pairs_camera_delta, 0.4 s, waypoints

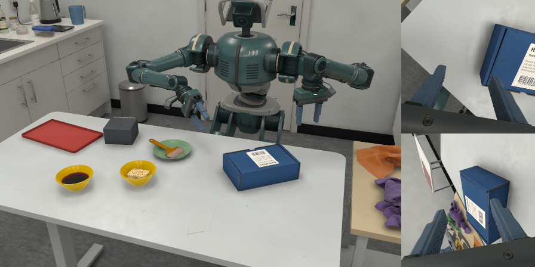R 12 -42 1478, 49 75 -45, -24 61 76, 60. L 380 -48 1415, 1 89 46, -95 15 -27, 60. Base. Camera 811, -2 -89 -46

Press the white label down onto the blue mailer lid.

done
